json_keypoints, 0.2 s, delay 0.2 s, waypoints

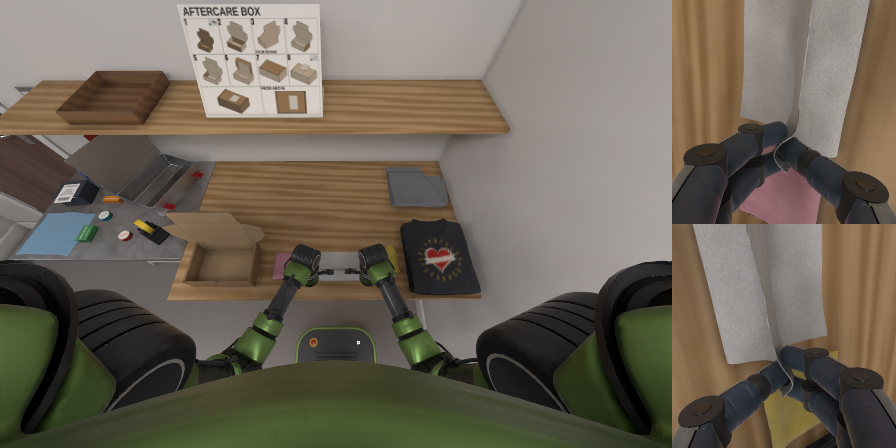R 400 -116 83, 47 0 -88, 88 0 47, 0, tips 0 -5 145, 12 5 147, -12 2 146. L 397 94 84, 47 0 -88, -88 1 -47, 0, tips 0 5 146, 12 -6 148, -12 -3 147. Base. Head 0 60. Camera 98 0 975, 50 0 -87, 0 -100 0
{"right": {"points": [344.1, -115.9, 189.1, 391.3, -115.9, 78.4, 409.0, -115.9, 87.7], "thumb": [0.0, -4.6, 145.3], "index": [11.5, 5.2, 147.4], "middle": [-11.5, 2.5, 146.4]}, "left": {"points": [341.3, 94.1, 189.9, 388.3, 93.7, 79.0, 406.0, 93.6, 88.4], "thumb": [0.0, 4.6, 145.6], "index": [11.5, -5.9, 147.6], "middle": [-11.5, -3.3, 147.4]}, "base": [0.0, 0.0, 0.000], "head": [0.001, 1.048]}

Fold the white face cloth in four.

{"right": {"points": [430.0, -117.7, 172.8, 445.5, -117.4, 53.3, 465.1, -117.5, 57.6], "thumb": [0.0, 19.8, 130.6], "index": [11.5, -16.5, 136.4], "middle": [-11.5, -15.8, 136.7]}, "left": {"points": [426.1, 94.4, 173.7, 441.5, 94.3, 54.2, 461.1, 94.2, 58.4], "thumb": [0.0, -20.3, 130.4], "index": [11.5, 16.4, 135.9], "middle": [-11.5, 18.0, 135.9]}, "base": [0.1, -0.3, 0.000], "head": [-0.001, 1.048]}
